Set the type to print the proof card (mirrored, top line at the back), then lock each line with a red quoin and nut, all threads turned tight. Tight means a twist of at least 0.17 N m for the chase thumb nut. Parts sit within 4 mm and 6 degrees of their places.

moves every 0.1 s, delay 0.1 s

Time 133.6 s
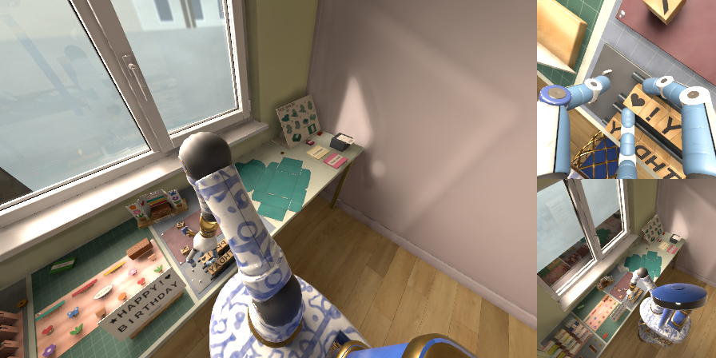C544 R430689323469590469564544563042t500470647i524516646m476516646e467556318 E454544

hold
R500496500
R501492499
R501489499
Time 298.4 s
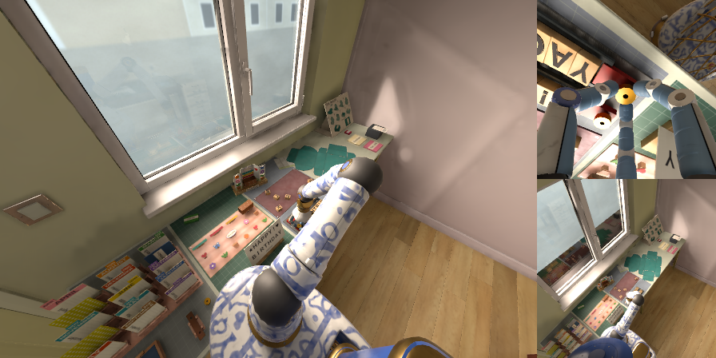C544 R539707372500600500436500423021t500481646i515509646m484509647e554578327 E454544

R500499500500517500500t500507497i491495496m511494495
R500499500500527500500t500508497i489495495m512493494
R500499500500536500500
R500499500500543500500t500509496i488495494m513492493
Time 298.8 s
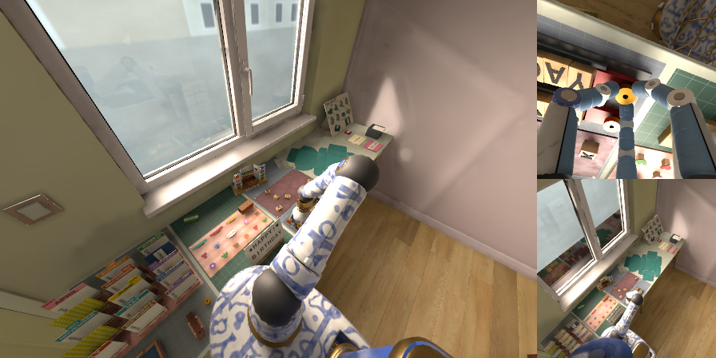C544 R539707372499600500415499447019t500482646i515507646m485509646e552577328 E454544

R500499500500547500500t500510496i486494493m514490492
R500499500500549500500t500511495i484494492m516489491e485494507
R500499500500550500500i483493491m517489490
R501499500500550500500
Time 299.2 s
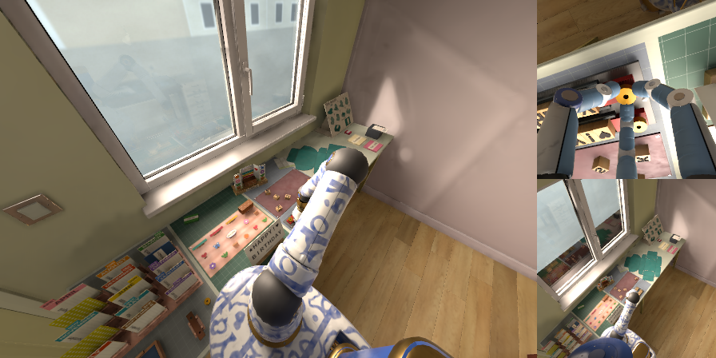C544 R539707372499600500401499515018t500483646i514508646m485509646e545574331 E454544

R501499500500549500500m517488490
R501499500500549500500
R501499500500549500500
R501499500500545500500
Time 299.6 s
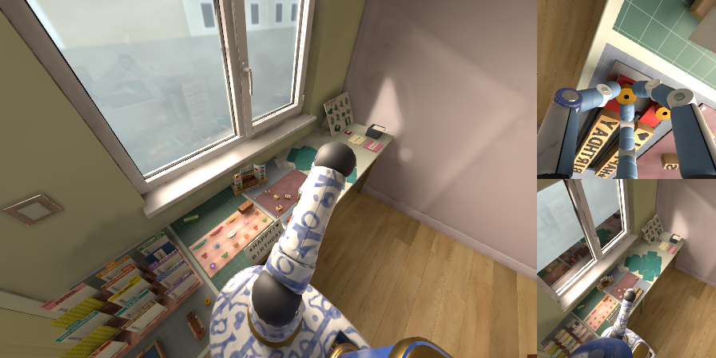C544 R539707372500600500437499578018t500483646i515508646m485510646e538572335 E454544

R501499500500538500500
R501499500500528500500i482494491m516488490
R502499500499518500500
R502499500499509500500
